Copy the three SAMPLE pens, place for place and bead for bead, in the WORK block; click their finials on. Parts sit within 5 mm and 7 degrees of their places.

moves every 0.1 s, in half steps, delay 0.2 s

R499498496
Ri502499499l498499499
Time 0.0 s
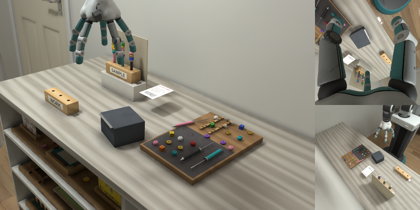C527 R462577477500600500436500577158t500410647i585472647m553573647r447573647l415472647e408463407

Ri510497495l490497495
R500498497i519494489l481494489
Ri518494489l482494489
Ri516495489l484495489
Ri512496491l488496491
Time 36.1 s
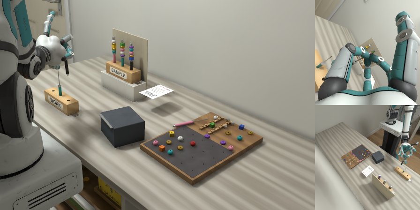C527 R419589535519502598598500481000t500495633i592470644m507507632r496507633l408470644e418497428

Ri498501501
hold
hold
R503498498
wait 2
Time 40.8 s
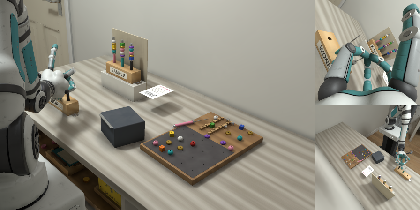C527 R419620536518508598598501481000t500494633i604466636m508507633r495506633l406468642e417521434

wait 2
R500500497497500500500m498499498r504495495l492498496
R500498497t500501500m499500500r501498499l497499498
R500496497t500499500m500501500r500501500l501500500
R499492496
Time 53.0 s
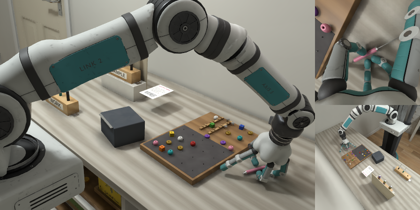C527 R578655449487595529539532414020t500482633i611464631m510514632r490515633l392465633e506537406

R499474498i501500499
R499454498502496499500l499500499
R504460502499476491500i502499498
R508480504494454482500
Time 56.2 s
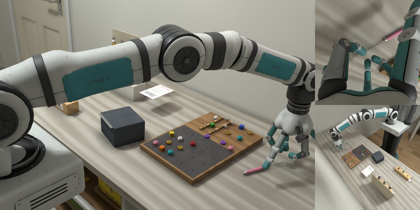C527 R599645456500600500458500591020t500482633i611464631m510514632r490515633l387464629e508556416

hold
hold
R494516505500502500500
R490534510500506500500
R490540510500506500500
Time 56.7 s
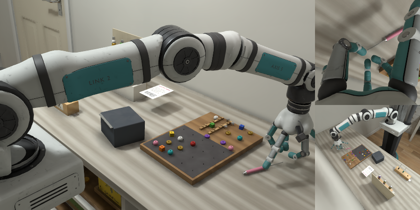C527 R599645456500600500459500591020t500482633i611464631m510514632r490515633l387464629e508557417

R495532506
R497526502
R496522501500502500500
R497512500
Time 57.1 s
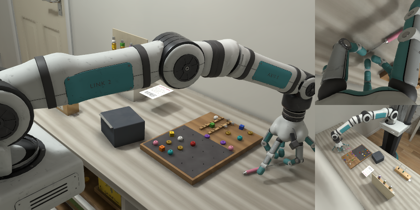C527 R598654458500600500462500592020t500482633i611464631m510514632r490515633l387464629e509562418

hold
hold
R496498498
hold
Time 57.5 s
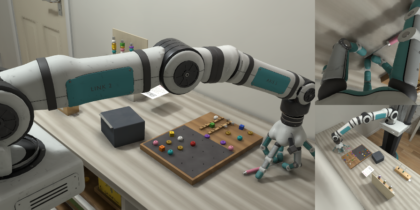C527 R597656458500600500463500593020t500482633i611464631m510514632r490515633l387464629e509564418

hold
Rt500502500i502499498m499499500r501498500
Rt500505500m497496500r503495500
Rt500505500
Rt500505500m497496500r503495499
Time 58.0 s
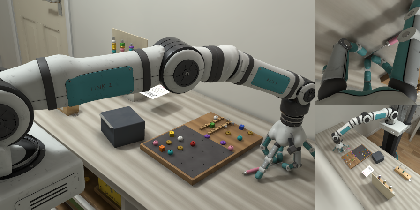C527 R597656458500600500463500593017t500484633i611464631m510513633r491513633l387464629e509563418

Rt500505500m497496500r503495499
Rt500505500m497496500r503496500
Rt500505500m497496500r504496500
Rt500505500m496495500r505495501
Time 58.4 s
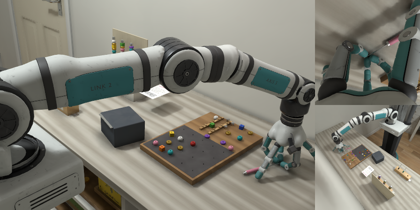C527 R597656458500600500463500593006t500490633i612464630m507509633r493508633l387464629e509563418

Rt500500499m495495502r502499499
Rt500504497i499500500m496496496r504496496l501500501
R499496498t500505495i498500501m496497494r505496494l502500502
R499490498t500507496i498501502m496497494l503501503
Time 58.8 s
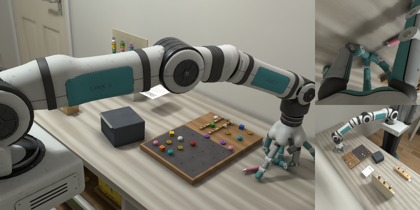C527 R597656458500600500463500593000t500492634i611464631m506505636r493506635l388464629e509563418

R499480498i499500500r506495495l504501503
R497466500t500506496m495496495l505502504
R496458498t500506495i499500500m495495495r506494495l505502504
R497460500t500507494m494495494r506494494
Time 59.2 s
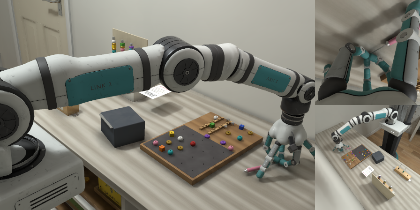C527 R597652458500600500463500593000t500494633i606465635m506506634r494506634l392465633e508561418

R499470498m494494494r506493493l503501503
R499484498t500508493i503499498r507493493l503501503
Ri503499498m493493493l504501503
Rt500509492r507492492l506502504
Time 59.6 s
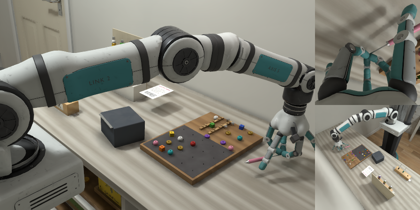C527 R597646458500600500463500593000t500494633i602467638m506506634r494506634l395466636e508557417

hold
R494494499t500510491i499500500m492492491r508491491l505501503
R490476503
R483452510499500498500t500511491i498501501l503501502
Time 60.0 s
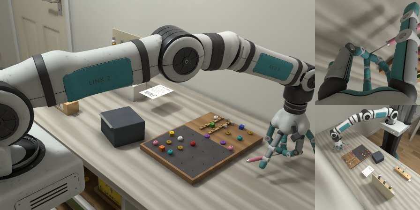C527 R597646458500600500463500593000t500494633i605466636m506506634r494506634l401468639e508556417

R462438530493500497500t500511490i495502504m492491490r509490490l503501502
R441434552486500495500t500512490i494502504m491491490l503501502
R429434569480502490500t500512489i494502504m491490489r509489489l503501502
R422434576477502485500
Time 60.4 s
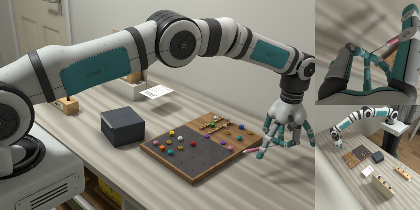C527 R592636463501600497463504593000t500494633i601467639m506506634r494506634l404469642e502543421

R420434577479502481500t500513488i497501502r510488488l503501501
R419434576482500478500i496501502m490489488r510488487
R419434576485500476500l503501501
R419436576486500473500
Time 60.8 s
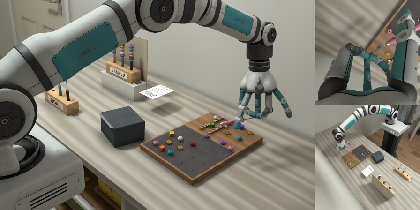C527 R575622480514597481466523591000t500494633i596469642m506506634r494506634l408470644e488530432

R418438574489498471500i497501501l502501501
R415442571491498470500
R409448568493496470500i497501501
R403456567496494471500
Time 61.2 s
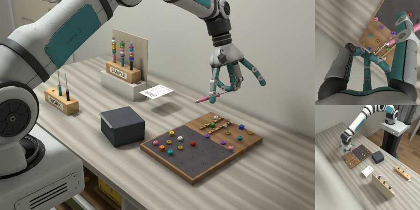C527 R558608497534590472471538588000t500494633i592470644m506506634r494506634l410471644e472521439

R400462562498492470500
R394470559499492468500
R389480555501490470500
R387486552503486470500
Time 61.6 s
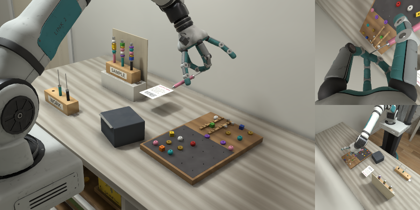C527 R534598514559576472478547585000t500494633i589471645m506506634r494506634l410471645e457515444

R387488549505484469500
R387488549508484470500
R387490549512482472500
R386490547516480471500
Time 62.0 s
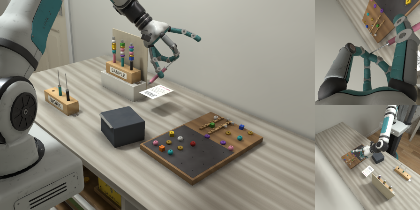C527 R512595525576563481480549585000t500494633i589471645m506506634r494506634l411471645e442513446

R385488546520478473500
R384490544520478476500
R385490539521476478500
R383492532525474480500
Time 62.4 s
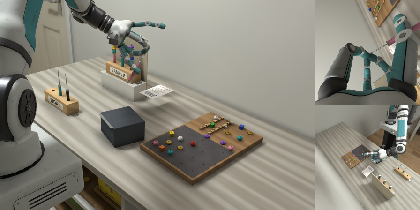C527 R487592537589546501477543587000t500494633i589471645m506506634r494506634l411471645e428513448

R381492526526472481500
R379492520526470484500
R378494516525468487500
R378494512527468490500
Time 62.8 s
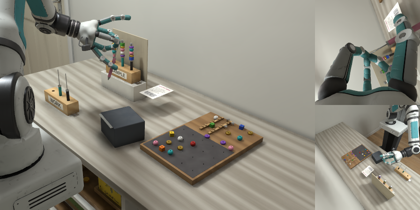C527 R457590546591527530462530588000t500494633i589471645m506506634r494506634l411471645e416513446

R378494509529466492500
R380494508528464495500
R380496508529464499500
R381496506528466502500
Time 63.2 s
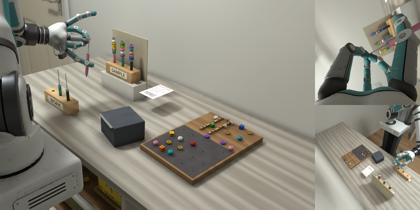C527 R433589550583514554445517582000t500494633i589471645m506506634r494506634l411471645e405513443

R393496508524470500500
R409496511520476498500
R435498512512486499500
R457498512
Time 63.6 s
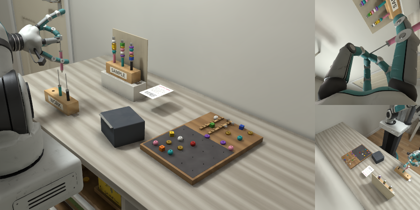C527 R407588553568501573427502568000t500494633i589471645m506506634r494506634l411471645e396516442

R479496505
R496498501
hold
hold
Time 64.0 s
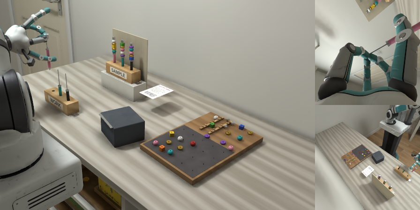C527 R399588555565498576424500565000t500494633i589471645m506506634r494506634l411471645e394518443

hold
hold
R502498496
R504498495
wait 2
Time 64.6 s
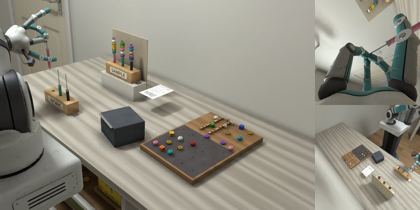C527 R399588555565499576424500565000t500494633i589471645m506506634r494506634l411471645e394518443

hold
R502502499
R502514499e498522504
R500530497e498538501
R500542497e497550502
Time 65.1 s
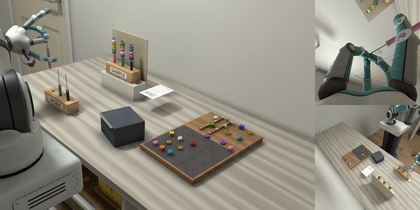C527 R399590555565498576424500565000t500494633i589471645m506506634r494506634l411471645e394519443

R500548497502500499500e496552505
R503548498t500514487r509487487e496552508
R502540499e498544504
R500534497e498540501
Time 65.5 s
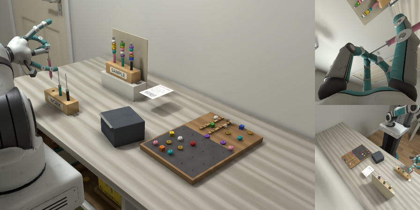C527 R399601555565498576424500565000t500494633i589471645m506506634r494506634l411471645e394530444

R500532497e500538500
R500522497e502534496
hold
hold
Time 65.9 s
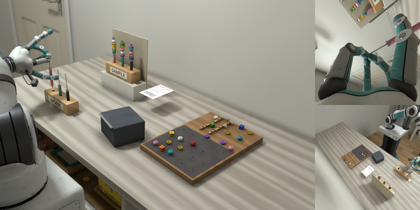C527 R399608555565498576424500565000t500494633i589471645m506506634r494506634l411471645e394538443

hold
hold
hold
R502500499
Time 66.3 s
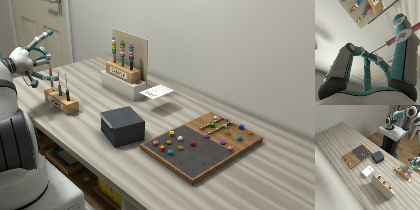C527 R399608555565498576424500565000t500494633i589471645m506506634r494506634l411471645e394538443

R503504500
R501508502500500503500
R501508502
R501508502501500502500
R503508500
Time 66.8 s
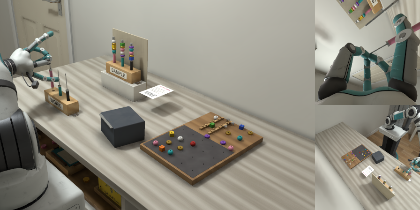C527 R399609556565499576424500565000t500494633i589471645m506506634r494506634l411471645e394539444

R502510499
R500510497
R500510497
R500508497501500502500
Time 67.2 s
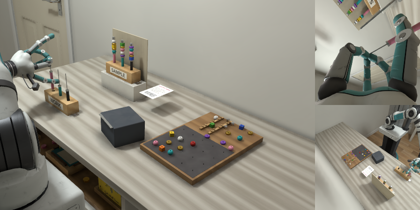C527 R400612556565499576424499565000t500494633i589471645m506506634r494506634l411471645e393541445

R502508499
R502510499
R500510497
R500508497
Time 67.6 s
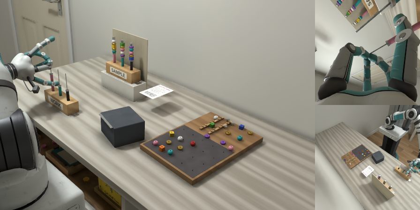C527 R400614556565499576424498565000t500494633i589471645m506506634r494506634l411471645e393542446

R500508497
R500510497
R499510498
R500508500
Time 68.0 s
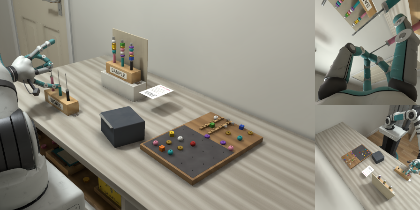C527 R400617556565499576424499565000t500494633i589471645m506506634r494506634l411471645e392543447

R502508499m490490489
R502510496
R500510497
R500508497
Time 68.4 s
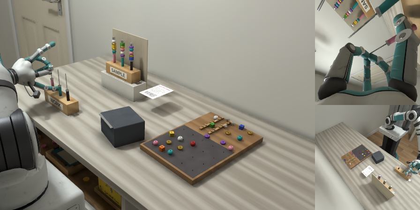C527 R400620556565499576424498565000t500494633i589471645m506506634r494506634l411471645e392545448

R502508499
R502508499
hold
R502498499
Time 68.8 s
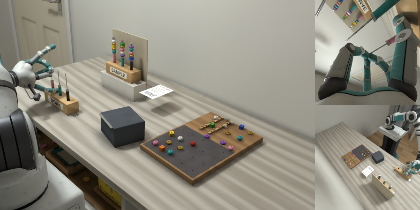C527 R399621556565498576424498565000t500494633i587471645m506505634r494506634l411471645e392546448

hold
hold
hold
hold
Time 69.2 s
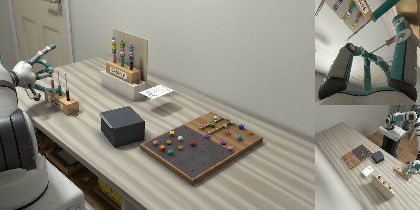C527 R400621556565499576424499565000t500494633i588471645m506506634r494506634l411471645e392546448

hold
R500496497t500508493i501500500m494494494r505492493
R500494497t500501499i501500500m499499499r501499499
R499492498t500499500i499500500m500501500r500501500
R502490499i499500500m501501500r499501500
R500482497t500499500
R499476496t500497500i509497496m500502499r499502499l492497496
R498474494t500494499i513496493m502505498r498504498l487496492
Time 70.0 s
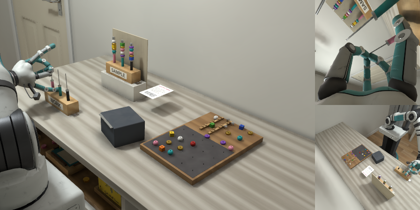C527 R400620556565499576424498565002t500493634i587471645m507507634r493507635l411471645e392545447

R498476494t500493499i516495491m502505499r498505499l487496492
R498482497i513496491r499504499l487496491
Ri512497492m500502500
Ri509498493l493497494
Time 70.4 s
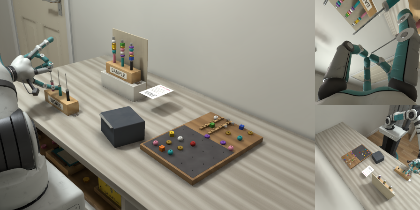C527 R399615555565499576424498565011t500487633i601467638m509511633r492511633l399467638e393542445

Ri506498495l494498495
R502498496i503499497
R502490496e498494501
R500476497i501500499e497482502
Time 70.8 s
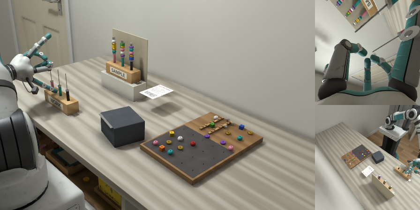C527 R399614555565499576424498565014t500485633i611464631m509512633r491512633l389464631e393542445

R502470499e497476502
R502480499e498484504
hold
R500498497
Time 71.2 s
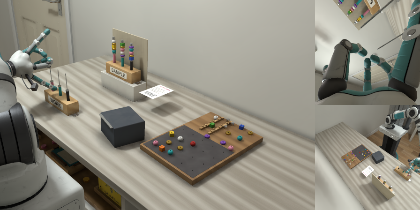C527 R399610555565499576424498565014t500485633i612464630m509512633r491512633l388463629e393537445

hold
hold
hold
R504490478496502501500t500497500m502503500r498502500
R505484452488504504500t500496500m503504500r497503500
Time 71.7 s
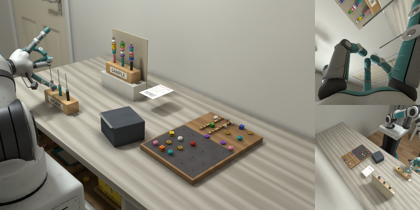C527 R399610555565499576424498565014t500485633i612464629m509512633r491512633l388463629e393537445

R511476426481506508500r498503500
R517474404477510512500
R522472390474512516500
R525472384474512519500
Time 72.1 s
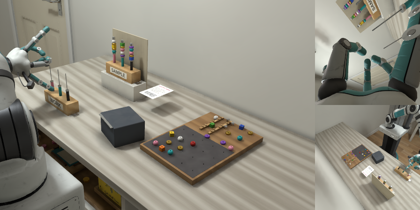C527 R401607543567509573426502567021t500482633i612464629m511515633r489515633l388463629e395524435

R528474381474512521500
R534476382475512523500
R544480387477514526500
R558482392478518528500
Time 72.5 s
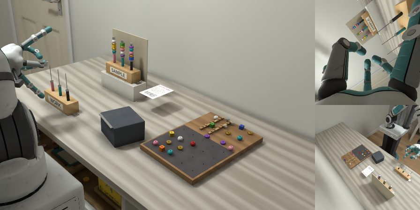C527 R407601514569536563431505573022t500481633i612464629m511516633r489515633l388463629e405508414

R570486398482522530500
R577492405485526533500
R585496412487532534500
R594500418490536534500
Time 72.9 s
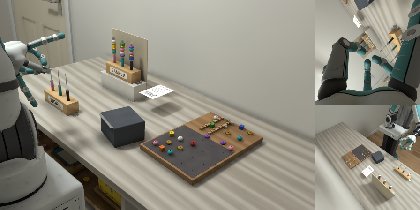C527 R419600494567556549440502580022t500481633i612464629m511516633r489515633l388464629e421499393

R598504424494542536500
R602508429497546537500
R603518441496550535500
R604526452497554534500
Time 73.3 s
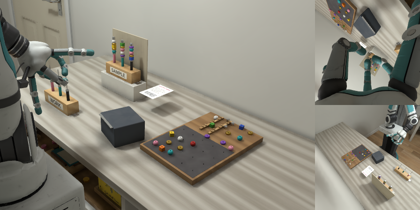C527 R439601475559576528465493593022t500481633i612464629m511516633r489515633l388464629e430498375

R605534464498556531500
R605540474497556530500
R604548484499556530500
R605554491502554530500
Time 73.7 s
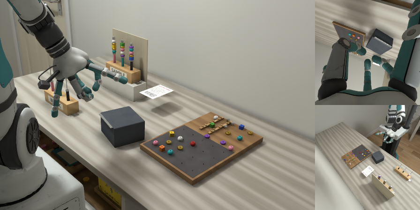C527 R464609464542591502513492599022t500481633i612464629m511516633r489515633l388464629e428498377

R607558495505554528500
R609562498509552526500
R609564498513550525500
R608566496516548523500
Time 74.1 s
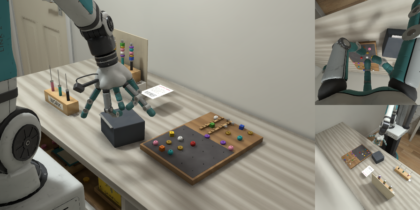C527 R483621463521598493549495587022t500481633i612464629m511516633r489515633l388464629e436499396

R597562492513540518500
R583556485508528514500
R560544481504514509500
R539532479
